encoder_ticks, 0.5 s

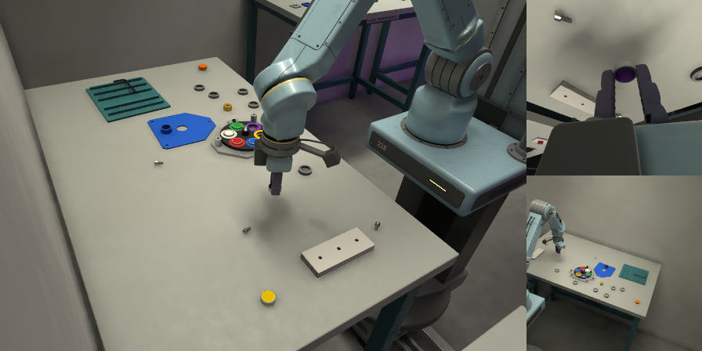R joints -3 40 4 99 -16 48 25, 587 49 69, 0 1 -100, -50 -87 0, 23. Torso joints 529. Base. Camera 924 502 543, -44 -65 -62, -85 52 6
2019,2497,2092,3179,1868,2593,2337,23,529,0,0,2048

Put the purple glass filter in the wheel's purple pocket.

2188,2441,2109,3290,1867,2534,2217,14,530,0,0,2048
